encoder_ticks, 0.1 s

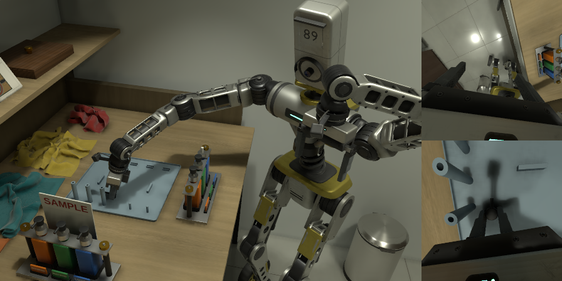R joints 70 42 -79 50 -111 70 54, 588 -427 23, 17 -17 -97, -69 -72 0, 25. L joints 155 43 -122 94 -46 104 -137, 370 236 443, 0 0 -100, 0 -100 0, 110. Torso joints 431. Base. Camera 1060 587 977, -57 -61 -55, -74 67 4
2839,2529,1154,2617,781,2844,2666,25,3807,2538,656,3114,1528,3235,488,110,431,0,0,2048

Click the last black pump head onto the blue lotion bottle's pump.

2846,2535,1154,2628,781,2855,2669,17,3807,2539,656,3114,1528,3235,488,110,431,0,0,2048
